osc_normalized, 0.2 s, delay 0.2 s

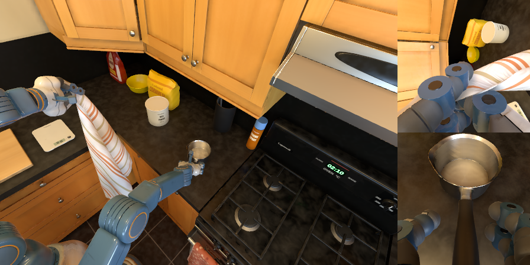R 719 48 1014, 65 31 -70, 46 -88 4, 55, tips 0 -39 116, 16 38 117, -15 38 117. L 416 310 1482, 78 45 -43, -28 -36 -89, 0, tips 0 -3 112, 24 1 114, -24 3 113. Camera 296 -293 1870, 53 41 -74, 67 -74 8

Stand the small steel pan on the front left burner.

[0.005, 0.001, 0.002, 0.000, 0.000, 0.000, 0.04, 0.000, 0.000, 0.000, 0.000, 0.000, 0.000, 0.000, 0.000, 0.000, 0.000, 0.000, 0.000, 0.000, 0.000, 0.000, 1.00, 0.000, 0.000, 0.000, 0.000, 0.000, 0.000, 0.000, 0.000, 0.000]
